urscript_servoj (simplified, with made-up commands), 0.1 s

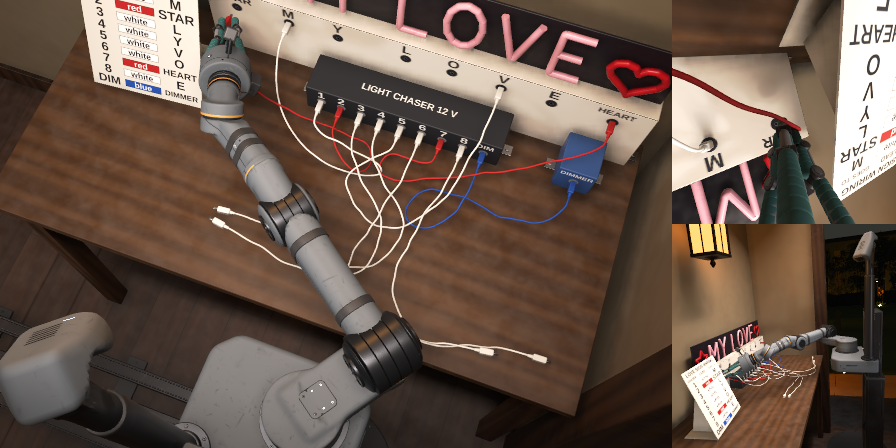R joints 35 -88 85 15 125 -35 53, 753 446 162, 85 38 -37, -52 73 -44, 16. Torso joints 731. Base. Camera -75 -123 1522, 34 14 -93, 35 -94 -1
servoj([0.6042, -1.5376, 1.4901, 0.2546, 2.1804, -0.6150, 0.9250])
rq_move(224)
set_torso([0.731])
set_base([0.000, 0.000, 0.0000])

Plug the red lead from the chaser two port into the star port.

servoj([0.5981, -1.5287, 1.4968, 0.2506, 2.1727, -0.6079, 0.9248])
rq_move(238)
